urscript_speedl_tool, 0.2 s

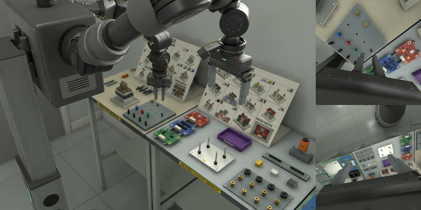R 189 461 779, 0 100 0, -58 0 82, 110. L -4 795 1293, -1 100 0, 97 1 -22, 24. Base. Camera 1774, -1 54 84, 100 1 0

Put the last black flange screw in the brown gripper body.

speedl(in_tool([0.000, 0.000, 0.000, 0.00, 0.00, 0.00]), a=5) # right
rq_move(0) # right
speedl(in_tool([-0.023, 0.046, 0.144, 0.01, 0.00, 0.32]), a=5) # left
rq_move(200) # left
set_base([0.000, 0.000, 0.00])
